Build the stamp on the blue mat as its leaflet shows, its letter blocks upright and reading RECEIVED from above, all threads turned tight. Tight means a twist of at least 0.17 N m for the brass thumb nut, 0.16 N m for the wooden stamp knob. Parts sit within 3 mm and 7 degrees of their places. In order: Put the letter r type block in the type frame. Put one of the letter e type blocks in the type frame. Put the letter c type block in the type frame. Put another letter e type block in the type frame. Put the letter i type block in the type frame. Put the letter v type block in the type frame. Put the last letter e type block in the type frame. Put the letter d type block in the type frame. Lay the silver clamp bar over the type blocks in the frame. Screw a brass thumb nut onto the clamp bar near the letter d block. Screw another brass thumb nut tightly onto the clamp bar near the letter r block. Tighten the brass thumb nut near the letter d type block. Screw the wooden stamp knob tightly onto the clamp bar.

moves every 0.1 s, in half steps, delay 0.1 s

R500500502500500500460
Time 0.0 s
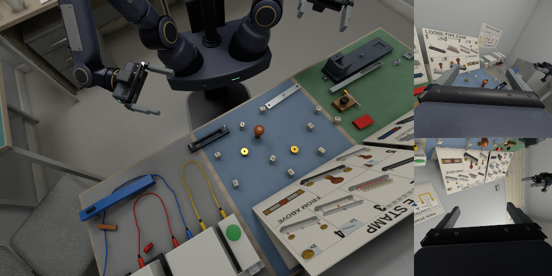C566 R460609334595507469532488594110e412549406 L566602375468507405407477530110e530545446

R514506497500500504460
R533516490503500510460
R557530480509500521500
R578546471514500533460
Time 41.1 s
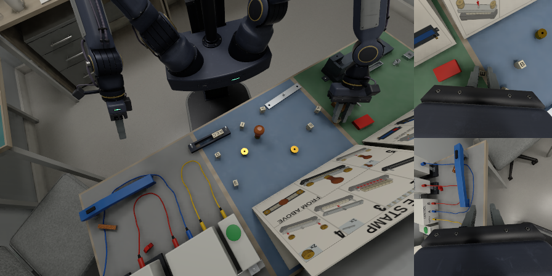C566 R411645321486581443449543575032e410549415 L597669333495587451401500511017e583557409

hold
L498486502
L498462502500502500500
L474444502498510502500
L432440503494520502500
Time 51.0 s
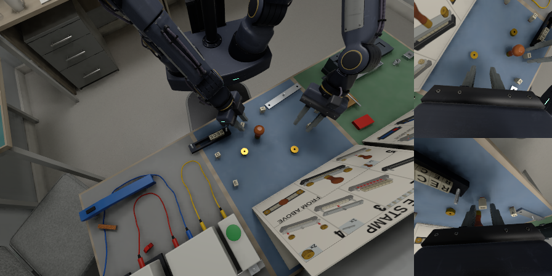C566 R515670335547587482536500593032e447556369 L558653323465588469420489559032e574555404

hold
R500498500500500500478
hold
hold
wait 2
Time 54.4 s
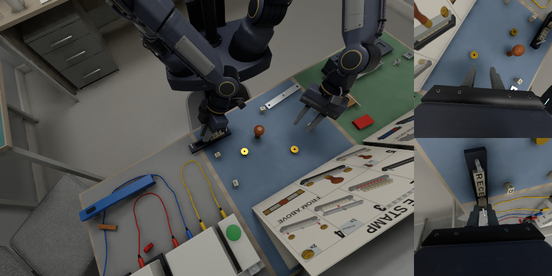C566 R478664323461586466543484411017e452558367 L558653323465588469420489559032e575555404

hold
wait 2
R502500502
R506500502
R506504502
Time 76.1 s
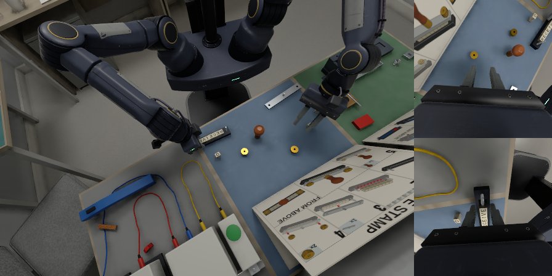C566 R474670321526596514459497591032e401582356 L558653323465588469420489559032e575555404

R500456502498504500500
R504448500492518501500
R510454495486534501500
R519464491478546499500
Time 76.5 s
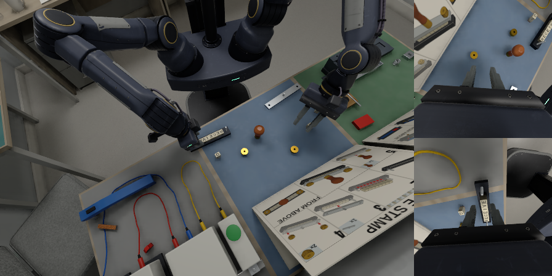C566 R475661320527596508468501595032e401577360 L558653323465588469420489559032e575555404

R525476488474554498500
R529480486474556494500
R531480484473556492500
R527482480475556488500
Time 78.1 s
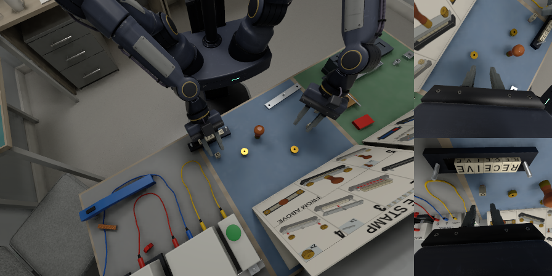C566 R490660307529577443589500546032e425558368 L558653323465588469420489559032e575555404

R500498502500500500500
hold
hold
R500516500
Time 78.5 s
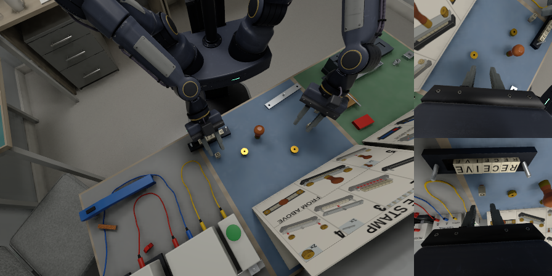C566 R490660307529577443589500546032e426558368 L558653323465588469420489559032e575555404

R500536500
R500542500500500498500
R500536502
R498522502
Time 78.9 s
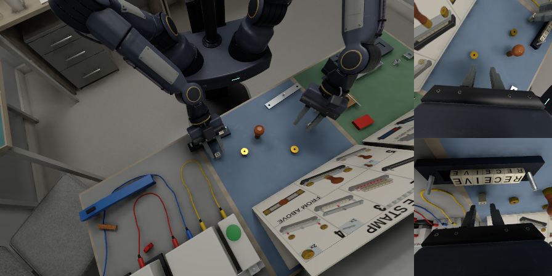C566 R490667307530576443589500546032e425562362 L558653323465588469420489559032e575555404

hold
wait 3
R500498502500500500478
hold
hold
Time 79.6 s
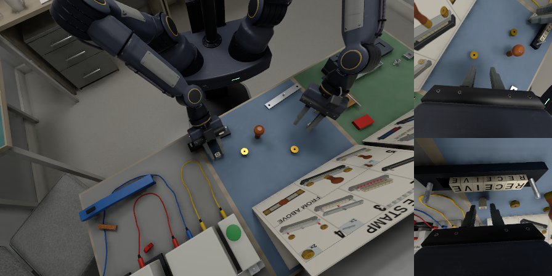C566 R490669307530576443589500546032e425565360 L558653323465588469420489559032e575555404

hold
hold
hold
R498488502
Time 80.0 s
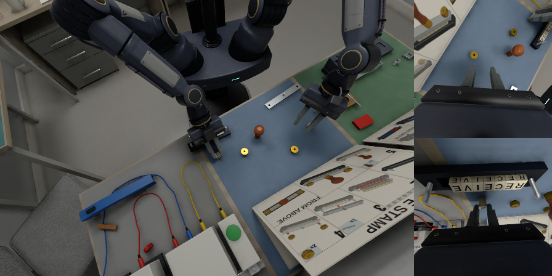C566 R490669307530576443589500546017e425565360 L558653323465588469420489559032e575555404

R498468502
R496452504500486498500
R494448506499464492500
R486448505499448486500
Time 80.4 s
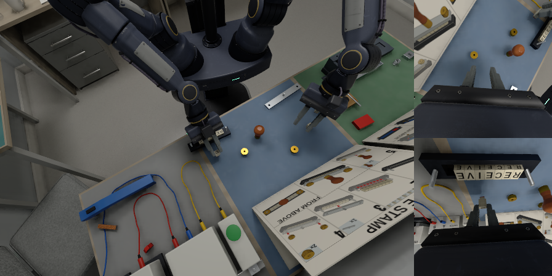C566 R490662308535576445585499553017e424560365 L558653323465588469420488559032e575555404

R474446504495442480500
R464444502497442484500
R450454501506446500500
R442462504511446515500
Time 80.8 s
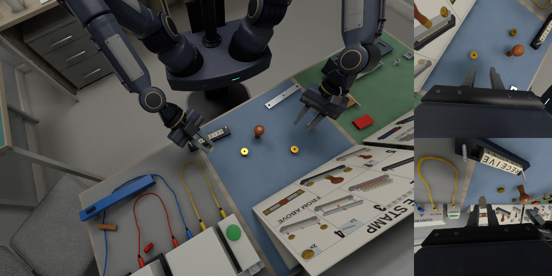C566 R484650308562570465556492583017e419555377 L558653323465588469420489559032e575555404

R434474508508446526500
R437484514504444526500
R454496525497440520500
R474508534497438510500
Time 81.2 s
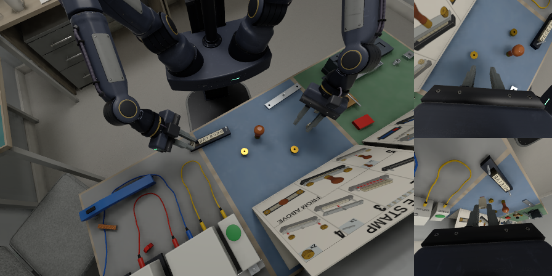C566 R471645310558581493519495598017e422553378 L558653323465588469420489559032e575555404

R497516540506438502500e499526454
R513528537516442497500
R516548529517450491500
R513562521515460487500
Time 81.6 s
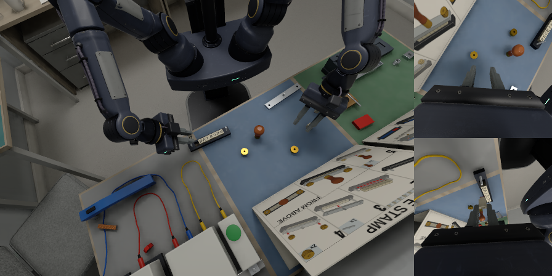C566 R470650318555580523474490596017e422558370 L558653323465588469420489559032e575555404

R507556514507478491500
R502542506502492496500
R500520504
R500504500
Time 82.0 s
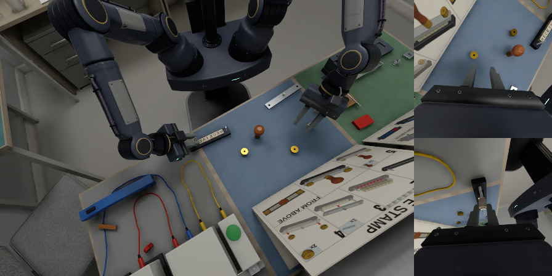C566 R472661320555575536460486590017e423567358 L558653323465588469420489559032e575555404

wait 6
R500498502
hold
hold
R500500502
R500502504500502502500
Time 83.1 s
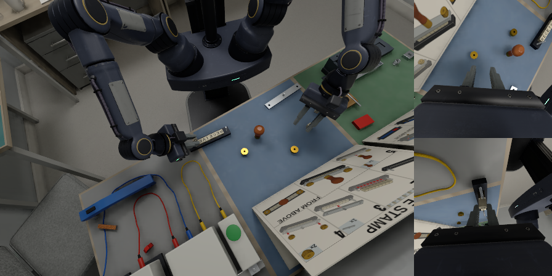C566 R472661320555576535460487591017e423567358 L558653323465588469420489559032e575555404

R500506504500504502500
R498506504
R498508502
R500508502
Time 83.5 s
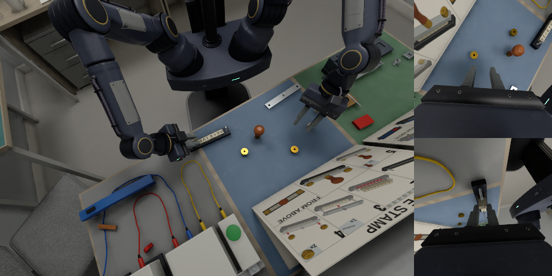C566 R472662320555576535462486591017e423567358 L558653323465588469420489559032e575555404

R500508502
R498510502
R498510500
R500510500
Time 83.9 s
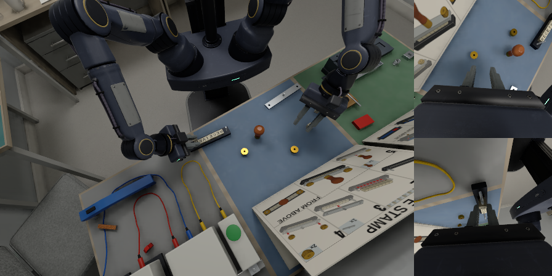C566 R472665320555576535462486591017e423568357 L558653323465588469420489559032e575555404

R500508502
R500504500
hold
R502500500498500498500
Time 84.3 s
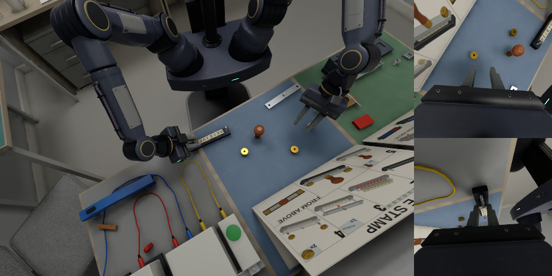C566 R472666320555576535462486591017e423569356 L558653323465588469420489559032e575555404

R502500500494500496500
R500500502488500495500
R498500504484500495500
R498502504484500493500
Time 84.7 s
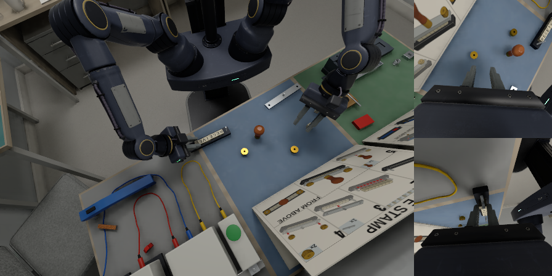C566 R472667320557576531461491592017e422568357 L558653323465588469420489559032e575555404

R498504504485500493500
R498504502
R500504502
R500506502
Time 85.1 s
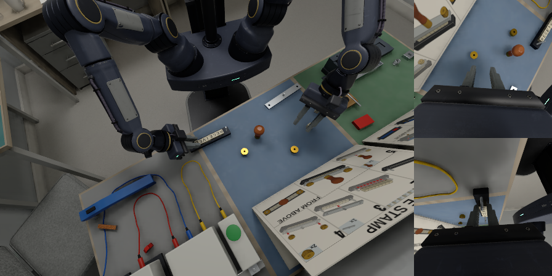C566 R472668320560577524461502592017e419567359 L558653323465588469420489559032e575555404

R500506502
hold
hold
R498500502498500500515 L498500502500500500510
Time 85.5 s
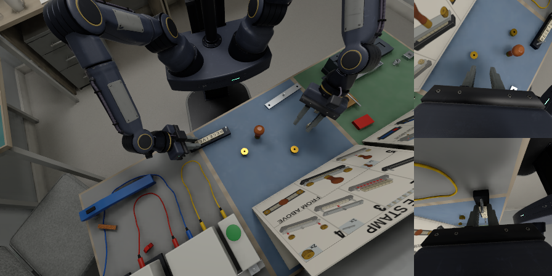C566 R472669320560577524461502592017e420568358 L558653323465588469420489559032e575555404

hold
R500500502500500500500
hold
R500498502
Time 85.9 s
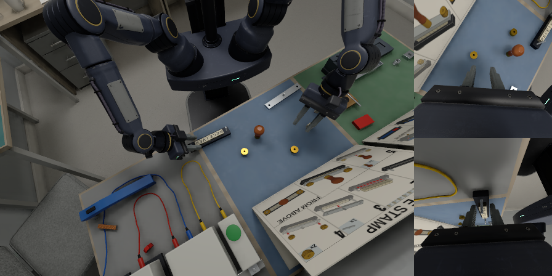C566 R472669320560577524461502592032e419568358 L558653323465588469420488559032e575555404

hold
hold
hold
R500492502 L499500508
R500474502 L496504526496506502500
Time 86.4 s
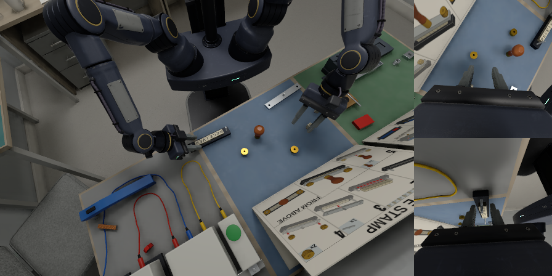C566 R472669320560577524461502592032e419568358 L558653323465588469420488559042e575555404

R492456501494500500500 L491508549490512505500
R472452498478496505500 L487510577482518503500
R448462497465492512500 L486510597478522503500
R422476497455488519500 L491510609480524503500
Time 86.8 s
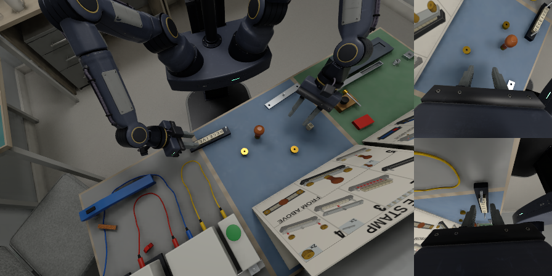C566 R468660320557581516459511591032e418560369 L556656335459585465427493568042e577552416

R403490494452486525500 L493510611484524505500
R399494493452484529500 L491510605488524507500
R411492492456484527500 L492512591492522507500
R433492494465488522500 L494518567492518505500
